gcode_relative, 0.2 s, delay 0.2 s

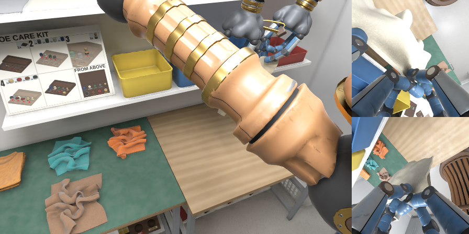R 630 -74 571, 10 41 -91, -99 -3 -12, 1, tips 0 -9 177, -21 0 142, -6 12 177, -47 0 179. L 623 85 570, 9 16 -98, -98 -15 -11, 5, tips 0 3 174, -21 0 142, 5 -22 179, -47 0 179. Base. Camera 25 507 920, 72 -27 -64, -35 -94 1

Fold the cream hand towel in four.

T1 G91 G1 X-0.1 Y0.7 Z16.7 A0.0 B0.0 C0.0 S0.0
T2 G91 G1 X0.4 Y-0.7 Z16.4 A0.0 B0.0 C0.0 S0.0
